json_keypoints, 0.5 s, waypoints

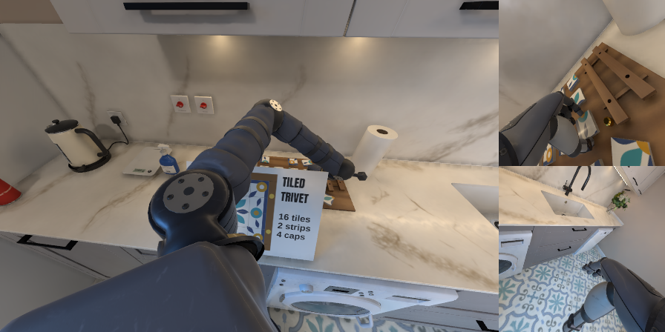R 425 -439 278, 0 0 -100, 100 0 0, 96, tips 15 -12 123, 21 106 124, 4 106 125, -13 107 122, -28 104 102. L 552 415 23, -18 10 -98, -47 -88 0, 29, tips 15 -16 124, 15 -76 125, 6 -43 74, -10 -40 66, -22 -39 59. Base. Head 66 43. Camera 84 75 601, 30 67 -68, 91 -41 0
{"right": {"points": [424.7, -439.1, 397.7, 366.7, -439.1, 277.7, 482.7, -439.0, 277.7], "thumb": [14.9, -12.0, 123.1], "index": [21.1, 105.6, 124.2], "middle": [3.9, 106.3, 125.3], "ring": [-12.6, 106.7, 121.6], "little": [-28.2, 104.4, 102.2]}, "left": {"points": [573.9, 403.0, 140.3, 540.4, 393.4, 22.9, 563.2, 436.3, 22.9], "thumb": [14.5, -16.0, 124.4], "index": [15.1, -75.8, 125.1], "middle": [6.4, -43.4, 74.0], "ring": [-9.9, -40.5, 65.8], "little": [-21.6, -39.5, 59.2]}, "base": [0.0, 0.0, 0.000], "head": [1.150, 0.752]}

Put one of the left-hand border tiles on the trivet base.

{"right": {"points": [424.9, -438.5, 397.8, 366.9, -438.5, 277.8, 482.9, -438.4, 277.8]}, "left": {"points": [567.7, 409.3, 168.9, 537.9, 408.1, 51.6, 554.0, 435.9, 51.6], "thumb": [15.7, -31.7, 122.0], "index": [16.1, -60.0, 122.9], "middle": [6.5, -43.5, 68.5], "ring": [-9.9, -40.4, 60.0], "little": [-20.9, -39.5, 54.6]}}
